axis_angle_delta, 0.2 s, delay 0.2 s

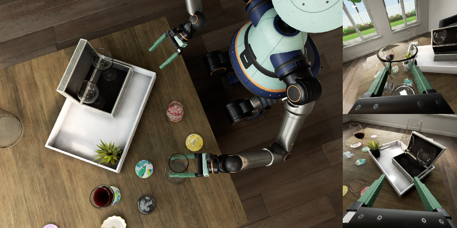R 495 -131 262, 79 14 -59, 17 -99 -1, 80. L 592 318 273, 93 -30 -23, -34 -93 -15, 55. Camera 629 380 1422, -9 -22 -97, -94 34 1

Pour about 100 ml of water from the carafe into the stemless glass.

right position: 0.0 0.0 0.0; rotation: 0.58 -0.69 0.43 0.1
left position: -1.0 -8.6 1.1; rotation: 0.59 -0.33 -0.74 17.5; gripper: 4.7
